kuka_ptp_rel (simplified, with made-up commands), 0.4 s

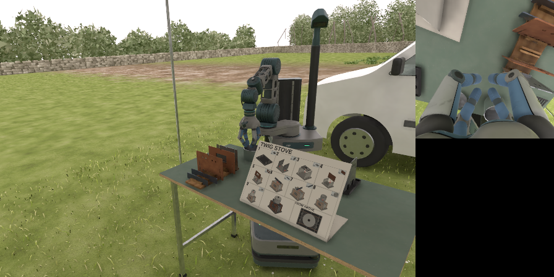R joints 57 -27 -13 136 0 57 126, 353 -254 973, 0 0 -100, -91 -42 0, 26, tips 0 -23 157, 23 0 157, 0 23 157, -23 0 158. Torso joints 585. Base. Camera 1747 -310 1479, -94 -12 -32, -11 99 -5

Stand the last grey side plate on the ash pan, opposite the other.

PTP_REL {A1 12.12, A2 4.73, A3 5.64, A4 -4.33, A5 -0.22, A6 -1.69, A7 -4.29}
GRIP(26.2)
